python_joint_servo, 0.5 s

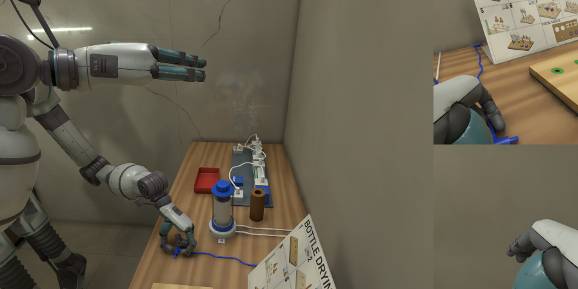R joints 57 32 -8 121 55 -72 91, 687 -139 647, 31 93 -21, 95 -32 1, 119, tips 21 -14 152, 30 130 154, 6 130 155. L joints 25 13 -30 103 20 -65 35, 633 -49 7, -4 -40 -92, -99 11 0, 13, tips 24 -35 133, 26 -82 135, 9 -55 93. Torso joints 552. Base. Camera 841 -648 724, -10 89 -44, 99 11 -1
right.servo_j([0.998, 0.562, -0.132, 2.118, 0.954, -1.251, 1.586])
right.gripper.move(0.119)
right.move_thumb(0.021, -0.014, 0.152)
right.move_index(0.030, 0.130, 0.154)
right.move_middle(0.006, 0.130, 0.155)
left.servo_j([0.438, 0.224, -0.528, 1.790, 0.343, -1.136, 0.615])
left.gripper.move(0.013)
left.move_thumb(0.024, -0.035, 0.133)
left.move_index(0.026, -0.082, 0.135)
left.move_middle(0.009, -0.055, 0.093)
torso.move(0.552)
base.move(0.000, 0.000, 0.000)

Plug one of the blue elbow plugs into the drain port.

right.servo_j([0.997, 0.561, -0.132, 2.117, 0.954, -1.250, 1.585])
left.servo_j([0.431, 0.224, -0.531, 1.772, 0.341, -1.109, 0.611])
left.gripper.move(0.009)
left.move_thumb(0.024, -0.038, 0.133)
left.move_index(0.026, -0.078, 0.135)
